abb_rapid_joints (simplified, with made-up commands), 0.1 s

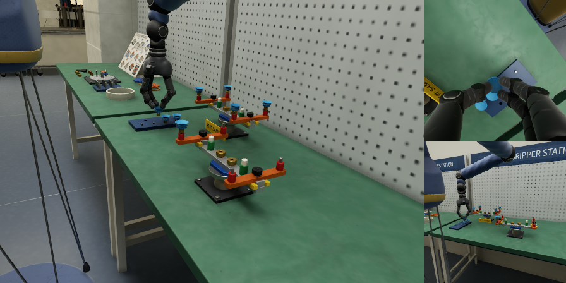R joints 91 12 -112 116 -70 -9 59, 550 74 111, 1 0 -100, -69 72 -1, 11, tips 0 -18 176, 15 17 178, -15 15 178. Torso joints 838. Base. Camera 152 -1046 446, 46 80 -38, 88 -48 6
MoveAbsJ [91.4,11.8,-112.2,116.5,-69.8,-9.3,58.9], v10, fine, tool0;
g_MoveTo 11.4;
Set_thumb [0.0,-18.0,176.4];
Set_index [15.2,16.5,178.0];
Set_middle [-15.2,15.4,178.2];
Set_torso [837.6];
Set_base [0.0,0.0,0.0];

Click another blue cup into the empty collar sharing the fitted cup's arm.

MoveAbsJ [93.9,17.8,-112.9,119.4,-69.3,-7.7,48.1], v400, fine, tool0;
g_MoveTo 0.0;
Set_thumb [0.0,-10.3,173.5];
Set_index [15.2,12.0,176.3];
Set_middle [-15.2,9.7,176.2];
